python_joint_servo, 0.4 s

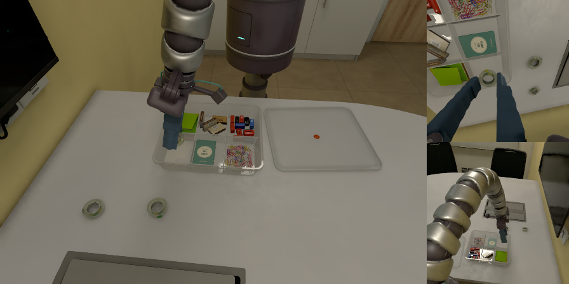R joints -29 22 -1 17 -17 12 88, 621 270 82, 22 -8 -97, 69 72 10, 47. Torso joints 263. Camera 807 678 550, -42 -53 -73, -77 64 -1
arm.servo_j([-0.509, 0.390, -0.012, 0.305, -0.298, 0.206, 1.539])
arm.gripper.move(0.047)
torso.move(0.263)

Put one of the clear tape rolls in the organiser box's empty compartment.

arm.servo_j([-0.501, 0.419, -0.021, 0.291, -0.306, 0.196, 1.559])
arm.gripper.move(0.039)
